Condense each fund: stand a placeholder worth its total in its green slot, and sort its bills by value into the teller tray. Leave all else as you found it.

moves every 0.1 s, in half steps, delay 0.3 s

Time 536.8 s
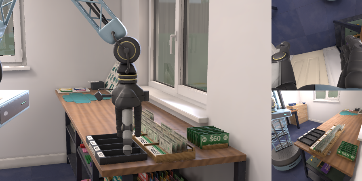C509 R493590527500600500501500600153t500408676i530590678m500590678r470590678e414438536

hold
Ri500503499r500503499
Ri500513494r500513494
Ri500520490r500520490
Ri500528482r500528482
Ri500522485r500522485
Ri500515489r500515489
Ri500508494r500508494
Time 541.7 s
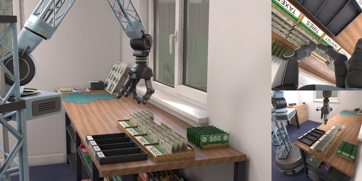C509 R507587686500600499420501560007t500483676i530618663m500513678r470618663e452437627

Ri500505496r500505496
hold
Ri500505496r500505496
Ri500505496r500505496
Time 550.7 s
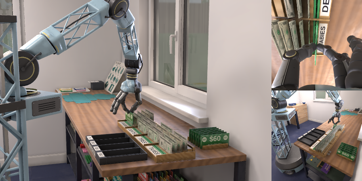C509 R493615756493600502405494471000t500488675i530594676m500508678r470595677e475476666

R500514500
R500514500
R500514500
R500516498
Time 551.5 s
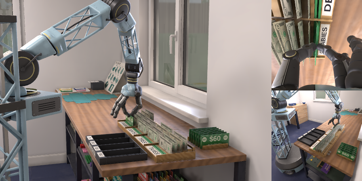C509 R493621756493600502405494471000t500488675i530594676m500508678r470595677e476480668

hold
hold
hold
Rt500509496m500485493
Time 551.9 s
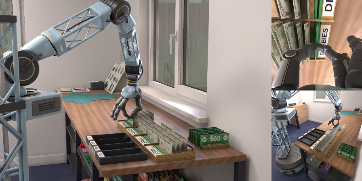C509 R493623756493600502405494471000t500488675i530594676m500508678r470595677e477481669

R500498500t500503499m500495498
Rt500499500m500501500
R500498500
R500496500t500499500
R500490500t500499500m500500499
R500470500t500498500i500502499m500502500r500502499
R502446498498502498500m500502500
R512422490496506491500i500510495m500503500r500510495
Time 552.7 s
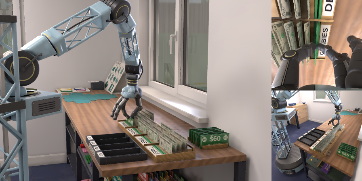C509 R493622756493600502405494471002t500486676i530594676m500510678r470595677e476480668

R529412480497514487500i500515492r500517490
R562438456496530491500i500521488r500522486
R594472434497544497500r500516489
R609496427498550500500i500512492r500513490
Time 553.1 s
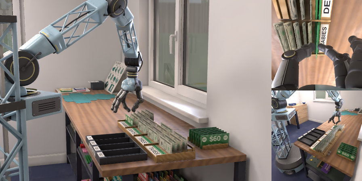C509 R495610755497600501403498474005t500484676i530600673m500513678r470600674e473474666

R607498427500552500500i500509493
R607498427500552500500r500505495
R610498425500552500500
R610500425500552500500i500502498
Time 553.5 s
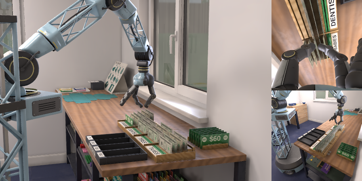C509 R514604741500600500400500506006t500484676i530620662m500513678r470620661e472467659

R608498425500552500500i500501499r500502499
R608498425498552500500r500501500
R610498425498550500500i500502498
R610498425500550498500r500499501
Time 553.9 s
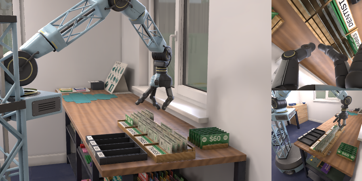C509 R537603725500600500410500544006t500484676i530624658m500514678r470624657e478469651

R608498425500552498500
R608498425500552500500
R605502428498550500500
R598516433498546498500
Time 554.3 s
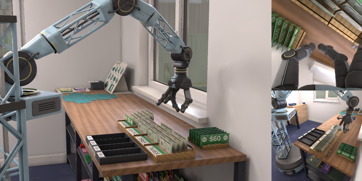C509 R560603709500600500433500574006t500484676i530623659m500514678r470625657e484474646

R579532445500538498500
R550546466500524498500
R522548484498510498500
R505530497
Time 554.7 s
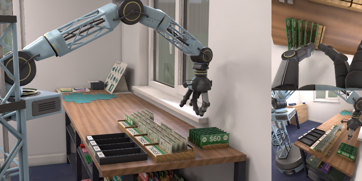C509 R582605694500600500464500593006t500484676i530623659m500514678r470625657e491484642

hold
hold
R498500502500500500500
R496504501
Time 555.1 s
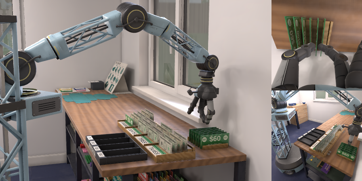C509 R586612691500600500471500596006t500484676i530623659m500514678r470625657e495492642

R488516498
R481530494
R483532494
R491528496
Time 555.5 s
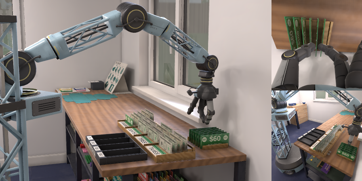C509 R586613691500600500471500596006t500484676i530623659m500514678r470625657e495492642

R498522498
R500520500
R500518500
R500516500
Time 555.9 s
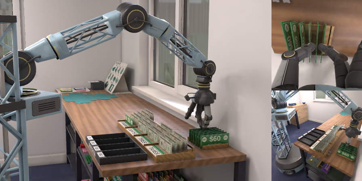C509 R583620689500600500471501596006t500484676i530623659m500514678r470625657e496493642

hold
Rt500498501
Rm500502501
Rt500497502m500503502
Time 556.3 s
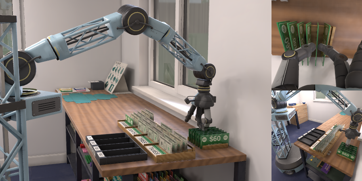C509 R583623690500600500471500596004t500486675i530623659m500512677r470625657e496495642

Rt500499501i500502498m500501501
Rt500503501m500497501
Rt500504501m500496501
Rm500496500
R498502500t500502499i500502498m500496498
Rt500506496i500499501m500488494r500496503
Rt500511494i500495504m500482490r500492507
Rt500512494i500492506m500481490r500490508
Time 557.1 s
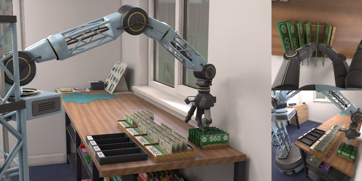C509 R583623690500600500471500596000t500488677i530622659m500511679r470625657e496495642

R500498500t500512494i500491507m500481491r500492506
R500486500i500492506r500493505
R500472500t500512495i500492505r500492505
R500450500r500493505
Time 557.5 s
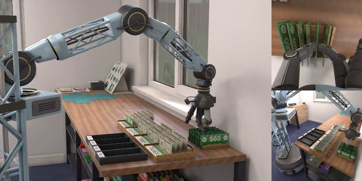C509 R583623690500600500471500596000t500488675i530617664m500509677r470617664e496495642

R500434500i500496503r500494504
R500418500i500494504r500495503
R500412500i500494503r500500499
R500426500i500499500r500500499
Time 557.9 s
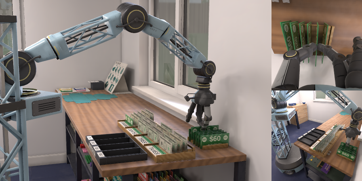C509 R583616690500600500471500596000t500489675i530607671m500509677r470607671e494489641

R500448500i500500499r500498501
R500474500i500497501r500494503
hold
Ri500494503
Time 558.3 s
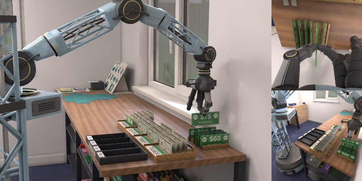C509 R583599689501600500471500596000t500489675i530603673m500509677r470604672e491481640

Ri500495502r500496502
hold
hold
R474498509502486500500
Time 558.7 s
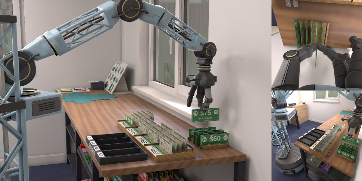C509 R583597689500600500471500596000t500489675i530599675m500509677r470599675e490481640

R445496517502470500500
R415494525502456500500
R395496531502446500500e467442481
R387496533502440500500
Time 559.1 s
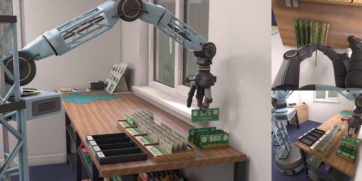C509 R579597691500600501464499593000t500489675i530595676m500509677r470596676e488477639

R385494533502438502500
R383494532502438502500
R383496532502440502500
R383494532499440504500
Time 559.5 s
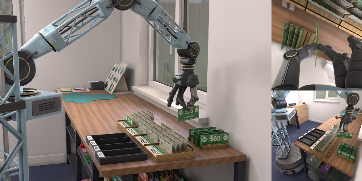C509 R561597696500600501435499576000t500489675i530595676m500509677r470596676e483468636

R384496535499440504500
R384496535501438504500
R385496533501438504500
R385500533500440502500
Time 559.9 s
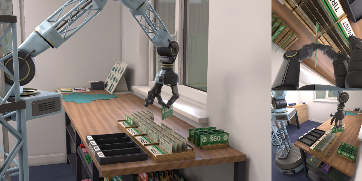C509 R536596704498600501408498539000t500489675i530595676m500509677r470596676e475458634

R391510532500444502500
R417538525499456504500
R451566518499472504500
R481578510500486502500
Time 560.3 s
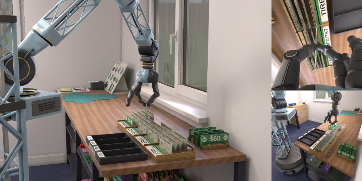C509 R508596712497600499401497489000t500489675i530595676m500509677r470596676e468452636

R497568503
R500542500
R502522500
hold
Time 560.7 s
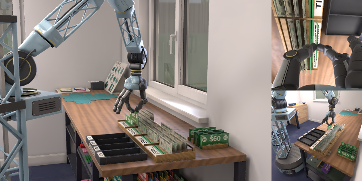C509 R499608715495600498405495471000t500489675i530595676m500509677r470596676e472457641

hold
hold
R512500502502502502500
R523502505501502504500
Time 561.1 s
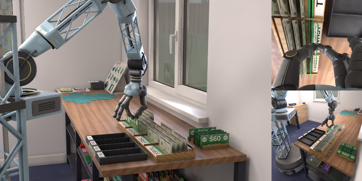C509 R499614716495600498405495471000t500489675i530595676m500509677r470596676e474461643

R529506506499502506500
R527508506
R515508505500500502500
R504508501
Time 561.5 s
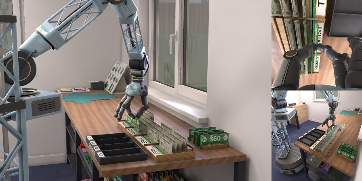C509 R501614716494600499404494471000t500489675i530595676m500509677r470596676e476462642

R500510500
R500510500
R500512500
R500514500
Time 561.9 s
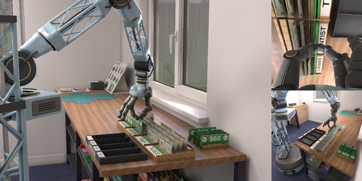C509 R505616717492600498404491472000t500489675i530595676m500509677r470596676e479466642

R498516500
R500516500
R500516500
R500516500
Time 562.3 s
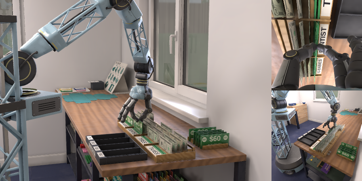C509 R505618717492600498404492472000t500489675i530595676m500509677r470596676e480468643

R500514500
R500510500
hold
hold
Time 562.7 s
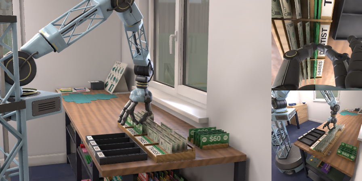C509 R505622717492600498404492472000t500489675i530595676m500509677r470596676e481470644

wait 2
Rt500506498m500490496
R500498500t500499500m500499500
R500496500m500501500
R500496500
R500496500t500500499m500501499
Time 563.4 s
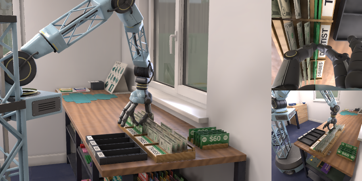C509 R505623717492600498404492472000t500489675i530595676m500509677r470596676e482470645

R500492500t500499499
R500472500500500498500t500498500m500501500
R500450498501502496500t500498500m500501500
R511424494502506490500i500510495r500509495
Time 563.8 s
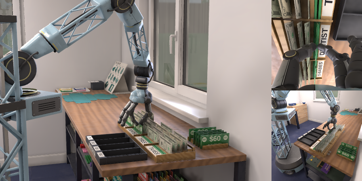C509 R505623717492600498404492472002t500487675i530595676m500512678r470596676e482470645

R528414485502514488500i500519489m500501500r500517490
R562436468502532490500t500499500i500520488m500501500r500522486
R596470451501550496500t500499501i500519487
R616494443500558500500i500513491r500513490
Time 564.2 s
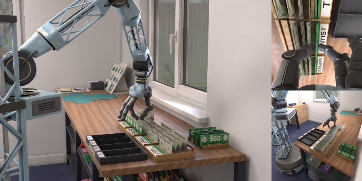C509 R506613716496600499404495474004t500485675i530596675m500513678r470597675e477463642

R619498441500560500500i500508494
R615500440498560500500i500504497r500505495
R617500441498560500500r500503498
R616500443500558500500i500501499
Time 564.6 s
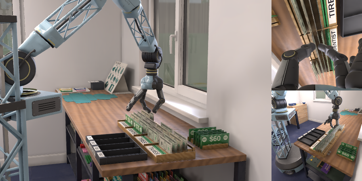C509 R527604706500600500401500511006t500484676i530622659m500513678r470620660e476460635

R616498443500558500500
R617498441498558498500
R615500440498558498500i500502498
R612500442500560500500
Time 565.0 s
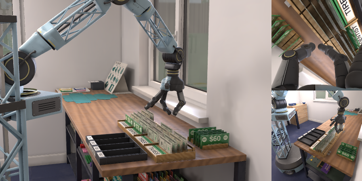C509 R551603693499600500415499553006t500484676i530624658m500513678r470625657e483467632

R612502442500558500500
R603516448498552498500
R585534457498544498500
R552546474500526498500
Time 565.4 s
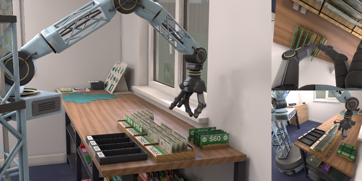C509 R576603680499600500446499584006t500484676i530622659m500513678r470625657e491478631

R525548489500510498500
R504528499
R500508502498500498500
hold
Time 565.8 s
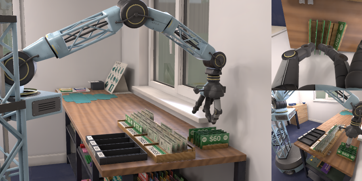C509 R591610672499600500470499595006t500484676i530622659m500513678r470625657e498491631

R498500500
R498502500
R488514498
R480526496
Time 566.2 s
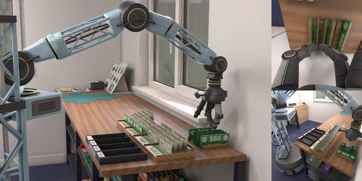C509 R592613672500600500471500596006t500484676i530622659m500513678r470625657e498491632

R482530496
R492526498
R498522500
R500518500
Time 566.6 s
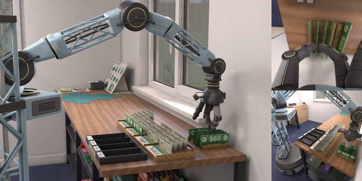C509 R589616672500600500471500596006t500484676i530622659m500513678r470625657e497491632

R498516500
R498516500
R500512500
Rt500499500m500501501
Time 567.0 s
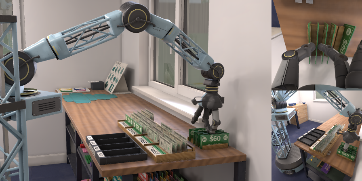C509 R589621672500600500471500596006t500484676i530622659m500513678r470625657e498493632

Rt500498500
Rt500497500
Rt500500501m500501501
Rt500503501m500497501
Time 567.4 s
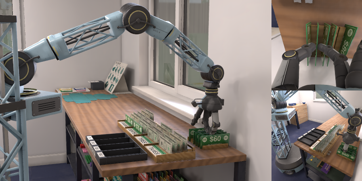C509 R588623672500600500471500596003t500486675i530622659m500512677r470625657e499494632

Rm500497501
Rt500504500m500496500
Rt500503498i500502498m500494497r500498501
Rt500508496i500498502m500486493r500495504
R500498500t500512494i500494505m500480490r500493506
R500488500i500491507r500492506
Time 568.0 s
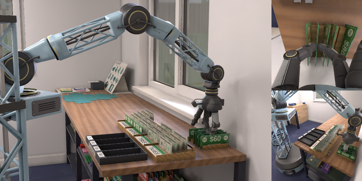C509 R589623672500600500471500596000t500488676i530622659m500511679r470624657e499494632

R500472500t500512495i500491506r500492506
R500450498i500494504r500492506
R500434498i500498501r500492505
R500418500i500501499r500492505
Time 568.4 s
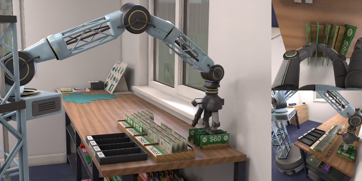C509 R589620672500600500471500596000t500488675i530611668m500509678r470615665e498492632

R500412502r500492505
R500424500r500492505
R500448500r500492505
R500474500
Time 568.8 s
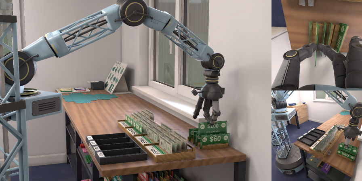C509 R589607671500600500471500596000t500489675i530603673m500509678r470607670e495486631

hold
hold
hold
hold
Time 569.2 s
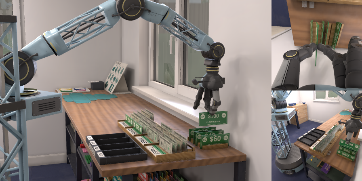C509 R588597671500600500471500596000t500489675i530603674m500509678r470599675e492480630

hold
R475500501502486500500
R448498503502472500500
R422494502502458500500
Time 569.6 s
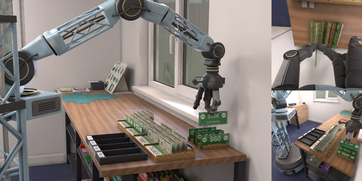C509 R588597671500600500471500596000t500489675i530603674m500509678r470598675e492480630

R405494504502446500500e465438464
R395496504502440500500
R393494504502438500500
R393494504502438502500
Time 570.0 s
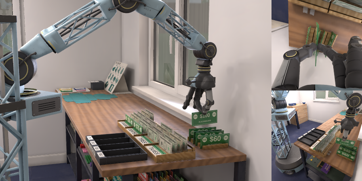C509 R573597672500600501444499583000t500489675i530603674m500509678r470598675e486469625

R393496504499440504500
R393496504499440504500
R391496505501440504500
R393496504502440502500
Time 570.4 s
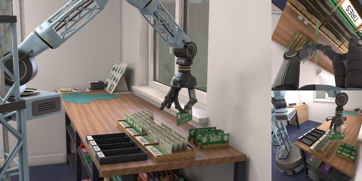C509 R553596673499600501416498555000t500489675i530603674m500509678r470598675e480460620

R393496504502438502500
R395498504499440504500
R401508504499444504500
R425540505499456504500
